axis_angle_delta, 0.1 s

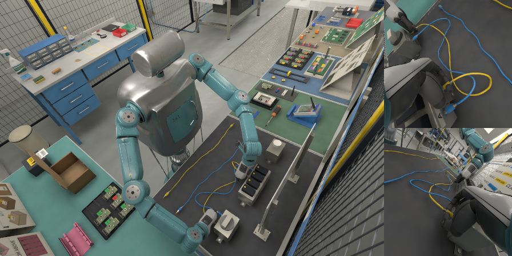R 477 -270 35, -5 21 -98, 2 98 21, 0, tips 18 36 105, 19 55 108, 7 45 63. L 478 24 35, -4 38 -93, -1 93 38, 0, tips 18 -36 105, 19 -56 108, 7 -45 62. Base. Camera 712 -499 1056, -49 46 -74, 77 62 -13

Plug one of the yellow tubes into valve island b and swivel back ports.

right position: 0.1 -0.1 0.0; rotation: 0.00 -0.71 -0.71 0.7; gripper: 0.0; thumb: 0.3 1.9 -1.1; index: 0.4 -2.0 -1.4; middle: 0.0 0.0 0.0
left position: 0.3 0.0 0.0; rotation: 0.01 0.05 -1.00 0.5; gripper: 0.1; thumb: 0.3 -1.9 -1.1; index: 0.5 1.9 -1.5; middle: 0.0 0.0 0.0
